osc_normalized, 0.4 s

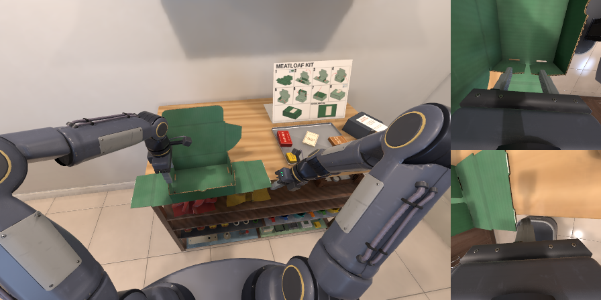R 407 -261 -15, 19 47 -86, 2 -88 -47, 0. L 463 138 84, 1 0 -100, -100 0 -1, 58. Base. Head -8 47. Camera 50 -12 624, 67 -9 -73, -14 -99 0

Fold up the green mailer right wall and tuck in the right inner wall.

[-0.001, 0.098, 0.329, 0.001, -0.010, 0.001, 1.00, 0.000, 0.000, 0.000, 0.000, 0.000, 0.000, -0.06, 0.000, 0.000, 0.000, 0.000, 0.000]
